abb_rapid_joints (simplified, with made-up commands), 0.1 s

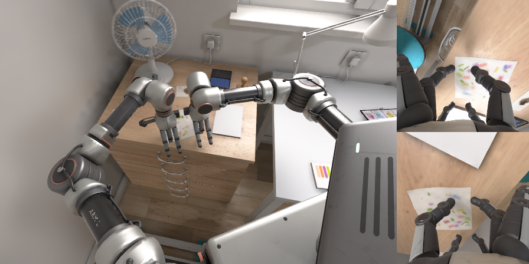R joints 82 9 -88 91 81 -91 -96, 586 26 44, 2 -1 -100, -100 4 -2, 30, tips 0 -25 145, 23 99 132, 0 23 146, -23 99 132. L joints 74 31 -72 84 -106 97 47, 589 156 44, 3 0 -100, 100 -4 3, 30, tips 0 25 145, 23 -101 131, 0 -23 147, -23 -101 131. Torso joints 556. Base. Camera 104 203 754, 53 -20 -83, -34 -94 1
T_ROB_R: MoveAbsJ [82.3,8.8,-88.0,91.1,81.0,-91.1,-95.8], v10, fine, tool0;
T_ROB_R: g_MoveTo 29.7;
T_ROB_R: Set_thumb [0.0,-24.7,144.7];
T_ROB_R: Set_index [23.0,99.5,131.9];
T_ROB_R: Set_middle [0.0,22.7,146.3];
T_ROB_R: Set_ring [-23.0,99.5,131.9];
T_ROB_L: MoveAbsJ [74.3,31.1,-72.2,83.7,-105.7,96.8,47.3], v10, fine, tool0;
T_ROB_L: g_MoveTo 30.4;
T_ROB_L: Set_thumb [0.0,25.2,145.2];
T_ROB_L: Set_index [23.0,-100.8,130.8];
T_ROB_L: Set_middle [0.0,-22.9,146.5];
T_ROB_L: Set_ring [-23.0,-100.8,130.9];
Set_torso [555.8];
Set_base [0.0,0.0,0.0];

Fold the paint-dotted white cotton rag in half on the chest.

T_ROB_R: MoveAbsJ [80.8,8.9,-88.9,90.7,79.5,-89.9,-96.0], v150, fine, tool0;
T_ROB_R: g_MoveTo 30.1;
T_ROB_R: Set_thumb [0.0,-24.6,144.8];
T_ROB_R: Set_index [23.0,103.1,128.5];
T_ROB_R: Set_middle [0.0,23.4,146.4];
T_ROB_R: Set_ring [-23.0,103.2,128.5];
T_ROB_L: MoveAbsJ [73.0,30.9,-72.8,83.2,-106.7,95.2,47.1], v150, fine, tool0;
T_ROB_L: g_MoveTo 30.0;
T_ROB_L: Set_thumb [0.0,25.1,145.3];
T_ROB_L: Set_index [23.0,-102.9,128.8];
T_ROB_L: Set_middle [0.0,-22.7,146.8];
T_ROB_L: Set_ring [-23.0,-102.9,128.8];
Set_base [-0.1,-0.1,0.0];
